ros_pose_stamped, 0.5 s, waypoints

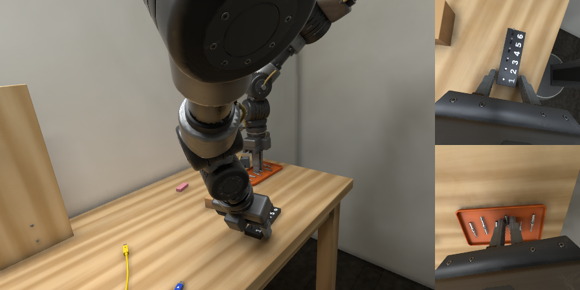R 554 -276 16, 0 0 -100, -19 -98 0, 12. L 463 47 16, -8 -50 -87, -99 15 0, 50. Base. Camera 300 503 369, 44 -85 -30, -90 -43 -9
right_pose: {position: {x: 0.5540, y: -0.2756, z: 0.0159}, orientation: {x: -0.995, y: 0.095, z: -0.001, w: 0.000}}
right_gripper: {position: 0.0117}
left_pose: {position: {x: 0.4626, y: 0.0471, z: 0.0158}, orientation: {x: 0.628, y: -0.733, z: 0.169, w: 0.197}}
left_gripper: {position: 0.0500}
base: {forward: 0.0000, left: 0.0000, turn_left: 0.000}

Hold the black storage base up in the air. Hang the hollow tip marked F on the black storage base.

right_pose: {position: {x: 0.5536, y: -0.2758, z: 0.0147}, orientation: {x: -0.995, y: 0.095, z: -0.001, w: 0.001}}
right_gripper: {position: 0.0044}
left_pose: {position: {x: 0.4628, y: 0.0471, z: 0.0156}, orientation: {x: 0.628, y: -0.733, z: 0.169, w: 0.196}}
left_gripper: {position: 0.0296}
base: {forward: 0.0001, left: 0.0000, turn_left: 0.000}
